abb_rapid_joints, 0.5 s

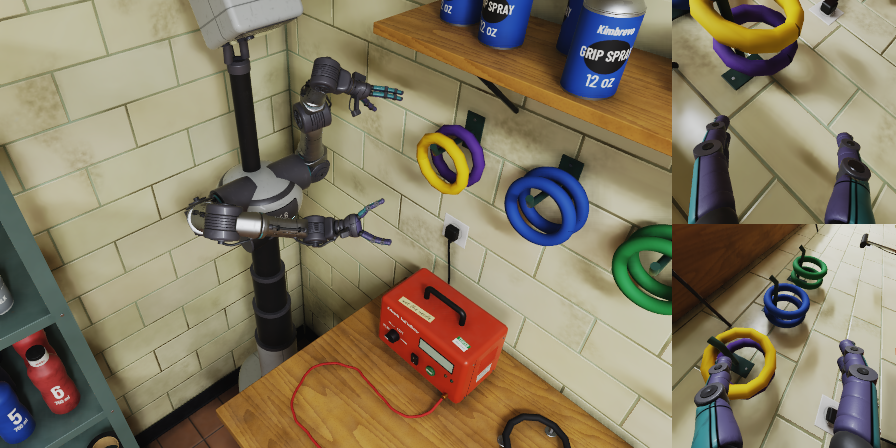R joints 127 16 59 102 -17 48 116, 437 66 485, 74 62 28, 48 -18 -86, 83, tips 0 -50 96, 8 50 97, -8 49 97. L joints 167 -11 14 30 -56 -109 7, 287 207 685, 37 78 -50, -77 -5 -64, 83, tips 0 50 96, 8 -49 97, -8 -50 97. Torso joints 495. Camera 1077 -638 1297, -57 50 -65, 66 75 0
T_ROB_R: MoveAbsJ [127.4,15.9,58.9,102.0,-17.2,47.9,116.3], vmax, fine, tool0;
T_ROB_R: g_MoveTo 83.2;
T_ROB_R: Set_thumb [0.0,-49.8,96.0];
T_ROB_R: Set_index [7.6,49.5,96.7];
T_ROB_R: Set_middle [-7.6,49.3,96.5];
T_ROB_L: MoveAbsJ [167.3,-10.9,14.0,30.1,-55.9,-109.2,7.2], vmax, fine, tool0;
T_ROB_L: g_MoveTo 83.2;
T_ROB_L: Set_thumb [0.0,50.1,96.1];
T_ROB_L: Set_index [7.6,-49.0,97.2];
T_ROB_L: Set_middle [-7.6,-49.7,97.2];
Set_torso [494.6];

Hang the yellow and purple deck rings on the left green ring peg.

T_ROB_R: MoveAbsJ [127.2,16.6,58.7,102.8,-17.8,48.1,116.3], vmax, fine, tool0;
T_ROB_R: Set_thumb [0.0,-49.3,96.1];
T_ROB_R: Set_index [7.6,49.0,96.6];
T_ROB_R: Set_middle [-7.6,48.9,96.5];
T_ROB_L: g_MoveTo 83.1;
T_ROB_L: Set_thumb [0.0,50.0,96.2];
T_ROB_L: Set_index [7.6,-49.8,97.4];
